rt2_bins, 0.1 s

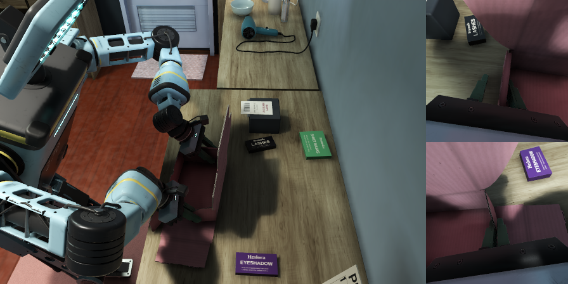R 500 -107 34, 65 6 -76, 7 -100 -2, 4. L 527 143 34, 63 4 -77, -11 -98 -15, 39. Base. Camera 616 -687 914, -7 71 -70, 100 7 -3

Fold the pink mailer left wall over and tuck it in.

0 128 128 128 128 128 128 255 128 128 126 127 123 127 171 128 128 128
